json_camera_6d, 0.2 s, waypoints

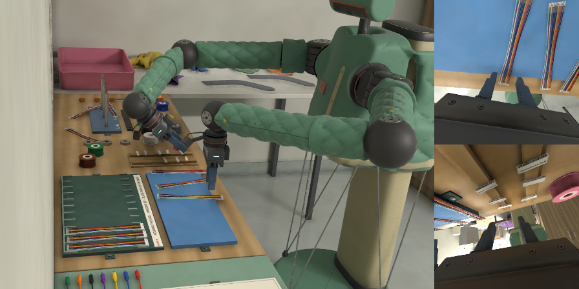R -117 3 1843, 70 62 36, -13 -38 91, 48. L -19 110 1607, -9 93 37, -13 -38 92, 41. Base. Camera 1545, 9 -92 -37
{"right": {"position": [-0.117, 0.003, 1.843], "rotation": [-0.703, 0.687, 0.185, -0.133, -0.383, 0.914], "gripper": 0.048}, "left": {"position": [-0.019, 0.110, 1.607], "rotation": [-0.988, -0.031, -0.154, -0.131, -0.378, 0.916], "gripper": 0.041}, "base": [0.000, 0.000, 0.000]}

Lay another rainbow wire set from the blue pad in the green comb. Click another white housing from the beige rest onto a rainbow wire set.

{"right": {"position": [-0.111, 0.030, 1.857], "rotation": [-0.706, 0.683, 0.187, -0.130, -0.384, 0.914], "gripper": 0.046}, "left": {"position": [-0.022, 0.137, 1.617], "rotation": [-0.988, -0.031, -0.154, -0.131, -0.378, 0.916], "gripper": 0.041}, "base": [0.000, 0.001, 0.000]}
